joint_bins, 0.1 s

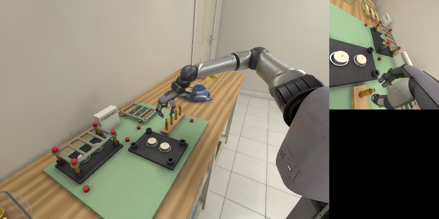R joints 146 80 29 115 -91 -45 11, 476 -265 114, 0 0 -100, 93 38 0, 25, tips 13 21 104, 20 58 105, 5 58 105, -9 34 55. Torso joints 779. Base. Camera 329 312 497, 22 -83 -51, -97 -25 -2

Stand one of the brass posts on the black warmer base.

124 126 126 127 125 134 130 79 128 128 128 128 128 128 128 128 128 128 128 128 128 128 128 128
